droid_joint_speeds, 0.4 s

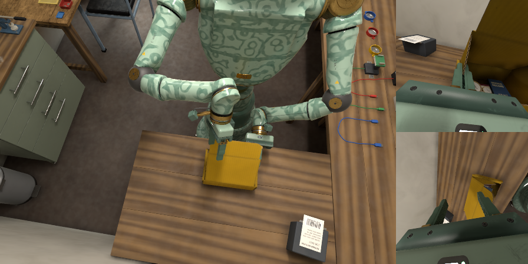R joints 66 25 -70 113 83 -126 4, 477 -82 1141, 52 -2 -86, -79 -41 -46, 70. L joints 50 20 -118 87 -7 -108 -22, 461 93 954, 100 -3 -10, -3 -100 -2, 2. Torso joints 488. Base. Camera 719 -89 1893, -36 -7 -93, -13 99 -3

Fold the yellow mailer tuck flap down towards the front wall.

[0.04, -0.43, 0.00, -0.51, 0.07, 0.08, 0.53, 0.36, 0.00, 0.00, 0.00, 0.00, 0.00, 0.00, 0.00, 1.00, 0.000, 0.000, 0.000, 0.000]
